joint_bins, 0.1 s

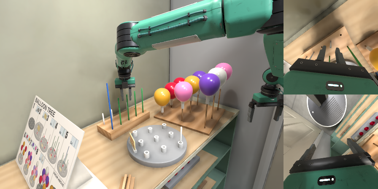R joints -36 -5 -28 136 -21 -104 46, 202 -99 121, 0 0 -100, 50 87 0, 110. L joints 78 30 -107 51 -84 66 -7, 739 332 145, -1 1 -100, -48 -88 0, 33. Torso joints 887. Base. Camera -136 722 569, 80 -45 -39, -51 -86 -5

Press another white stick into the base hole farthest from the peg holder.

128 128 128 128 128 128 128 255 125 126 128 123 128 126 126 76 128 128 128 128
